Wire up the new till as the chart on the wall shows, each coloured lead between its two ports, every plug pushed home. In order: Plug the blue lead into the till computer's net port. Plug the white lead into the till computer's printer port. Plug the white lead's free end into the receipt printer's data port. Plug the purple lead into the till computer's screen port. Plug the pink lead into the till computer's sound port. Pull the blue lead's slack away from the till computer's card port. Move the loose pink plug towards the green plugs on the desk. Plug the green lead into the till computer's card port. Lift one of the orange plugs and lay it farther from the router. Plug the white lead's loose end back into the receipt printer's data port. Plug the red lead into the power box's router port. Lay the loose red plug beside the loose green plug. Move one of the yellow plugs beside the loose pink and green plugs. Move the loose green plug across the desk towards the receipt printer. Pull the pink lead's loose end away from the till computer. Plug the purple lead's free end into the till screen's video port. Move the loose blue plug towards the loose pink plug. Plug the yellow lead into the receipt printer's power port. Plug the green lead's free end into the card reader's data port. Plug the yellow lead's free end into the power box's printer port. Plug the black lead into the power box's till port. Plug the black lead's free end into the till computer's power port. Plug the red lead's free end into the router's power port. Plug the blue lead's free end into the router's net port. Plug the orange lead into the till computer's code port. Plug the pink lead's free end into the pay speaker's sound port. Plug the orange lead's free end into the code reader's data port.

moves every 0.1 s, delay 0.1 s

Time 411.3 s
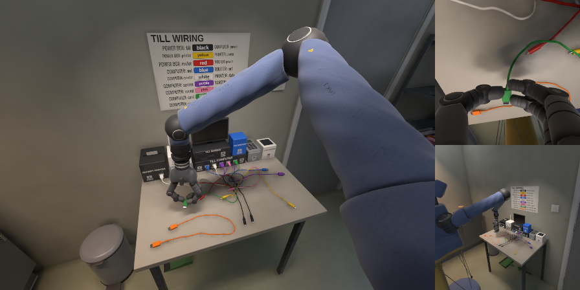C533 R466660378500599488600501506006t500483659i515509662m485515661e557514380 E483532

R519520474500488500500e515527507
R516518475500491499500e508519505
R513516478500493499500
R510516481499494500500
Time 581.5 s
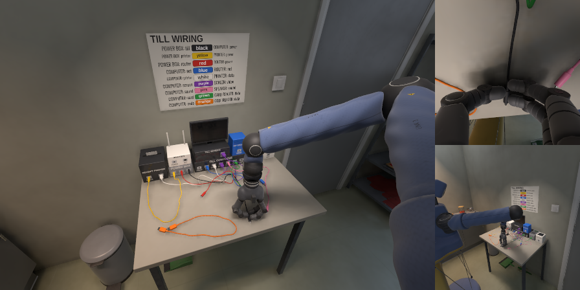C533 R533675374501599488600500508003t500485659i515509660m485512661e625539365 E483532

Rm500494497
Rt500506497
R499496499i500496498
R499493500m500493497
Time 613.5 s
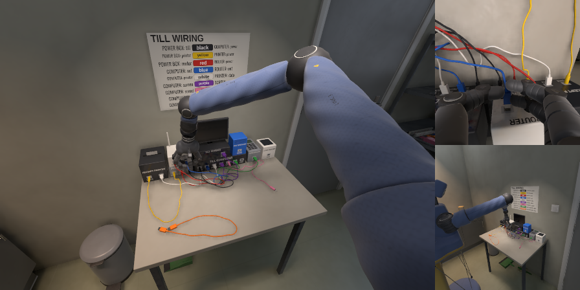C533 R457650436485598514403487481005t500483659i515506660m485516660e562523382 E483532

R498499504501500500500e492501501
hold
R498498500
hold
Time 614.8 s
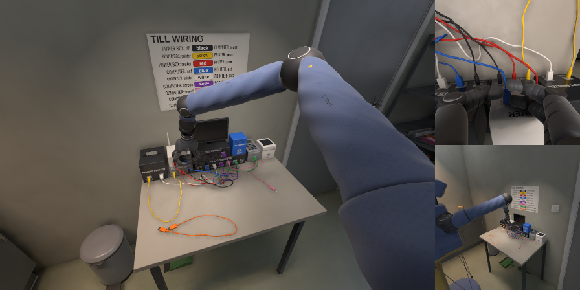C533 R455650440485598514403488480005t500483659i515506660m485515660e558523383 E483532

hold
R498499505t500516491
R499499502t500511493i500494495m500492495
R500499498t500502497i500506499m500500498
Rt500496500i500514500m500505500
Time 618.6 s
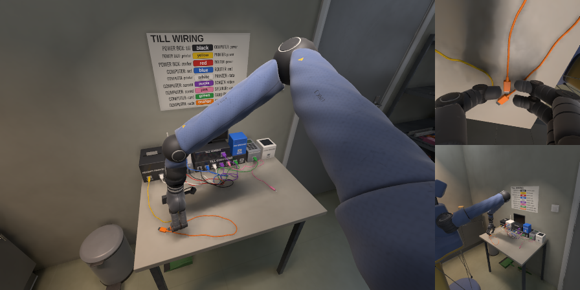C533 R453670363489599493547499412020t500478659i515521660m485521660e549519381 E483532

R499516498e494513504
R500509499e499509503
R500506499
hold
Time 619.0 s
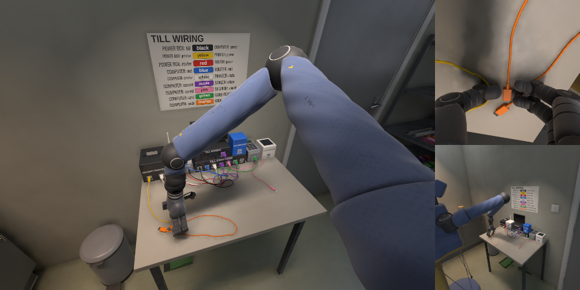C533 R453675363489599494547500412020t500478659i515521660m485521660e547523383 E483532

hold
Rt500504500i500496500m500496500
Rt500505500i500495500m500495500
hold
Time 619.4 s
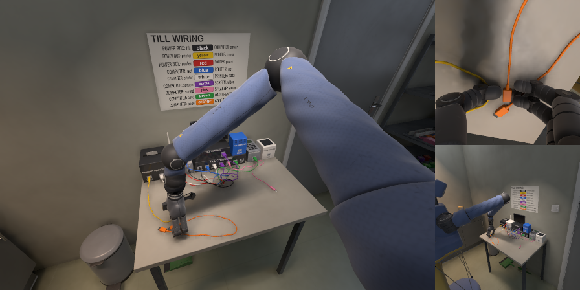C533 R453675363489599494547500412015t500481659i515518660m485518660e547523383 E483532

Rt500504500i500495500m500495500
Rt500498500i500495500m500500501
Ri500495500m500501500
Ri500495500
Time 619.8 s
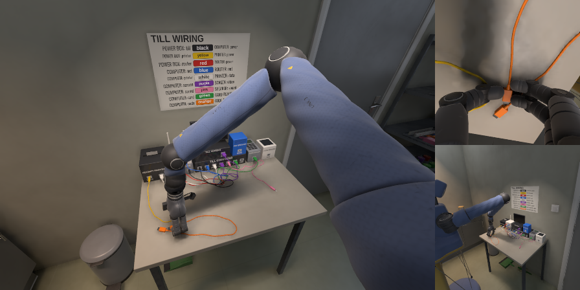C533 R453675363489599494547500412011t500481659i515513660m485517661e547523383 E483532

Ri500495500
Ri500495500
Ri500498500
Rt500503499m500498499
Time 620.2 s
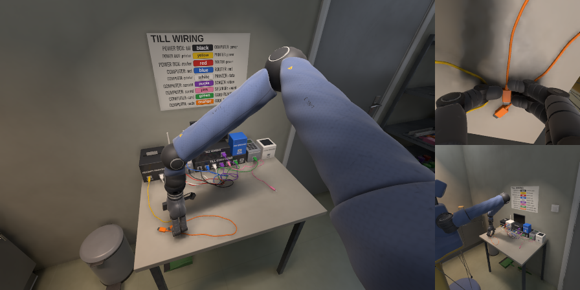C533 R453675363489599494547500412010t500480659i515508660m485517660e547523383 E483532

Rt500505498i500499499m500497499
hold
Rm500497499
hold
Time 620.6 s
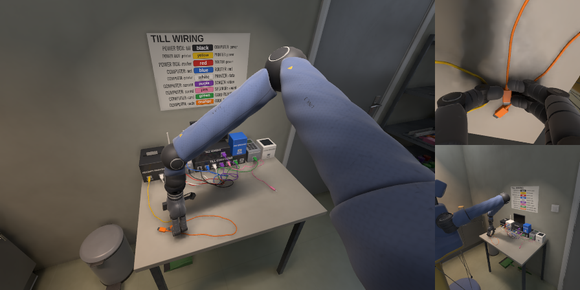C533 R453675363489599494547500412008t500482658i515509660m485516660e547523383 E483532

hold
R500497499i500498498
R500494500
R503488502500502500500
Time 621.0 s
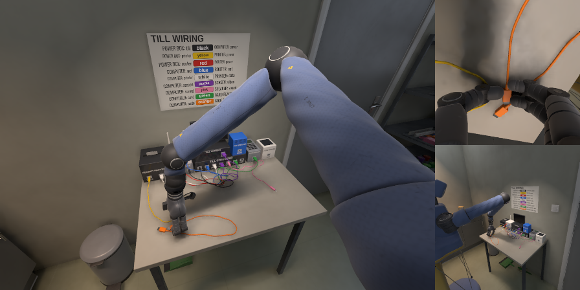C533 R453674364489599494547500412008t500482658i515509660m485516660e547522383 E483532

R507482505500506500500t500504498i500496498m500498499
R515477511501514500500m500497499
R522475518501520500500e534487495
R530475524500526500500t500505498i500495498m500496499e542488494
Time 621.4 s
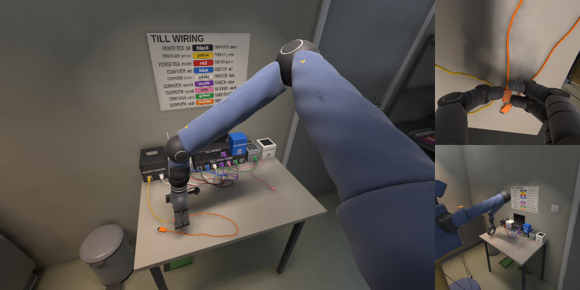C533 R459666368488599497530500405008t500483658i515510660m485515660e558517381 E483532

R534476529500529499500e546489493
R537479531500528499500t500507497i500494497m500495498e548497493
R538481533500526499500e555512495
R539484534500524499500t500508496i500493496m500494497e553514494
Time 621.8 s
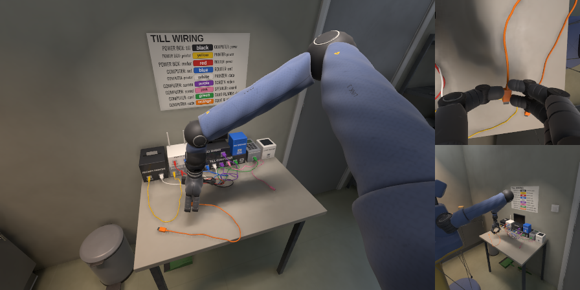C533 R475657382487599501490500401007t500483658i515510661m485515660e579516378 E483532

R540487534500522499500
R539487534501521499500
R538487534501521499500t500509495i500491495m500493496
R539488535500521499500e533500489
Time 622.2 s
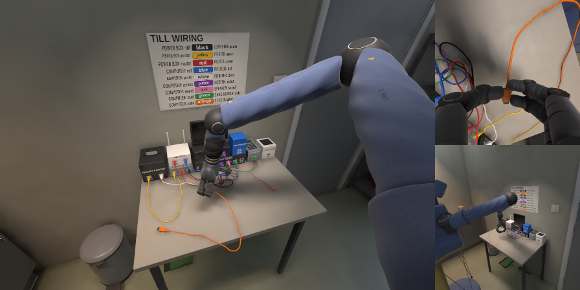C533 R492652397489599505459500409007t500483658i515510661m485515660e597518373 E483532

R538488534500521499500e529499489
R539488535501521499500t500511495i500490495m500492496e529504489
R539490535501520499500e532518491
R539492536501520499500t500512494i500489494m500491496e528520493
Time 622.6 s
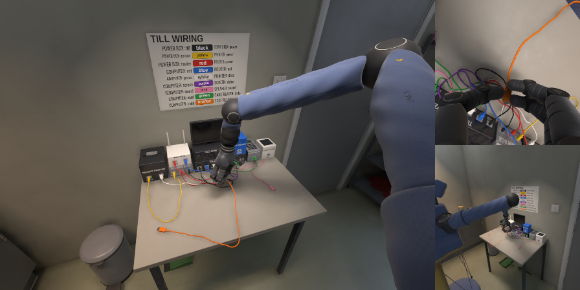C533 R509647412491599508433500425007t500483659i515510661m485515660e610520368 E483532

R539495536500520499500t500512493m500490495e523513493
R537498536501519499500e517509494
R537501537501518499500t500513492i500487492m500489494e512509496
R536503537501517499500e508509498
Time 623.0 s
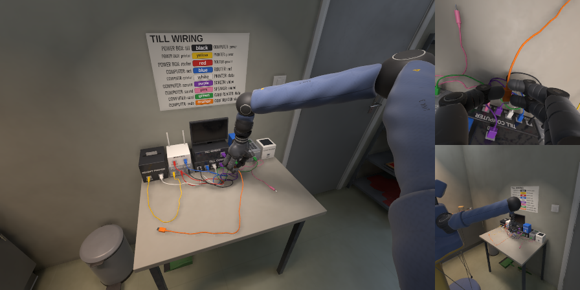C533 R526647428493599510415500447007t500483659i515510661m485515660e618524365 E483532

R535504537501517499500t500514491m500488494e506509499
R532504533501515500500e505510500
R526502527501513500500e504508500
R517500518501509499500t500515490i500486491m500487493
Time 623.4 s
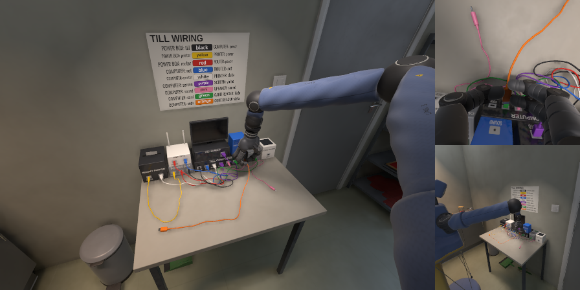C533 R540649442495599511406499467007t500483659i515510661m485515660e620527364 E483532

R509499509501505499500
hold
hold
hold
